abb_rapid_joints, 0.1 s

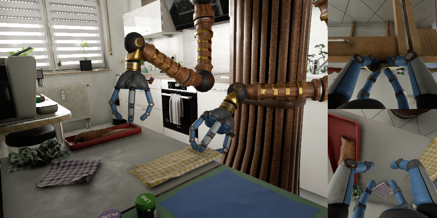R joints -57 14 52 114 -12 -114 -61, 603 -144 887, 14 0 -99, 50 86 7, 69, tips 0 -45 179, 45 0 179, 0 44 179, -45 0 179. L joints -61 -32 9 120 -40 -61 20, 465 97 774, 77 0 -64, -45 71 -54, 29, tips 0 29 174, 21 0 172, 0 -20 172, -20 0 172. Torso joints 433. Base. Camera 1007 630 1100, -58 -79 -22, -80 60 -5
T_ROB_R: MoveAbsJ [-56.8,13.9,52.4,114.5,-12.4,-113.5,-61.2], vmax, fine, tool0;
T_ROB_R: g_MoveTo 69.1;
T_ROB_R: Set_thumb [0.0,-44.6,178.6];
T_ROB_R: Set_index [44.6,0.2,178.7];
T_ROB_R: Set_middle [-0.1,44.1,178.7];
T_ROB_R: Set_ring [-44.6,0.2,178.5];
T_ROB_L: MoveAbsJ [-61.0,-31.6,9.2,119.9,-40.1,-61.4,20.2], vmax, fine, tool0;
T_ROB_L: g_MoveTo 29.3;
T_ROB_L: Set_thumb [0.0,28.9,174.1];
T_ROB_L: Set_index [20.9,0.1,172.0];
T_ROB_L: Set_middle [-0.1,-19.9,172.3];
T_ROB_L: Set_ring [-20.5,0.0,172.5];
Set_torso [433.4];
Set_base [0.0,0.0,0.0];

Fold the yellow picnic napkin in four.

T_ROB_R: Set_thumb [0.0,-44.0,178.7];
T_ROB_R: Set_index [44.1,0.2,178.8];
T_ROB_R: Set_middle [-0.1,44.5,178.8];
T_ROB_R: Set_ring [-44.7,0.2,178.5];
T_ROB_L: MoveAbsJ [-61.0,-31.9,8.9,120.2,-40.3,-61.6,20.2], vmax, fine, tool0;
T_ROB_L: g_MoveTo 22.8;
T_ROB_L: Set_thumb [0.0,26.6,174.0];
T_ROB_L: Set_index [17.7,0.1,171.9];
T_ROB_L: Set_middle [-0.1,-15.9,171.3];
T_ROB_L: Set_ring [-16.5,0.0,171.5];
Set_base [-0.1,0.0,0.0];
